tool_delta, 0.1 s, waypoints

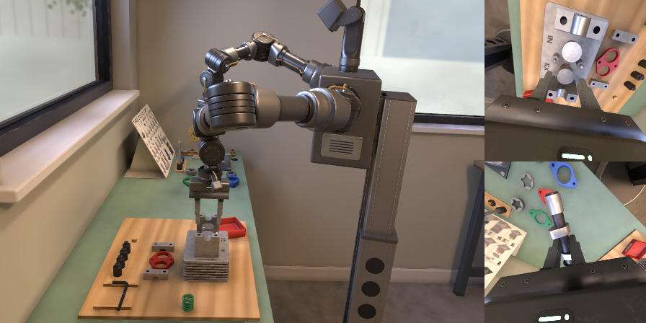R -110 407 1703, 0 100 0, 78 0 -62, 18. L -66 528 1105, 0 100 0, -100 0 -5, 49. Base. Camera 1533, 2 30 95, 100 -6 0

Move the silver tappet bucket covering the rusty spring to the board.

R500500498499500500490 L500500500500500500500 B500500499
